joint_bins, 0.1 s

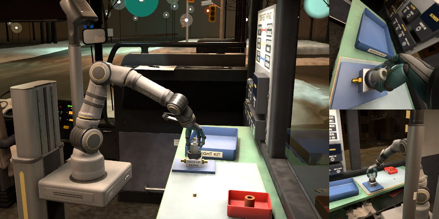R joints -60 12 -56 110 51 50 -81, 461 143 966, 0 -1 -100, 55 84 -1, 47, tips 12 10 105, 18 70 106, 3 70 105. Torso joints 487. Base. Camera 714 -1182 1424, -27 94 -22, 96 27 0

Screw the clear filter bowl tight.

118 119 128 133 86 112 189 102 128 128 128 128 128 128 128 128 128 128 128 128 128
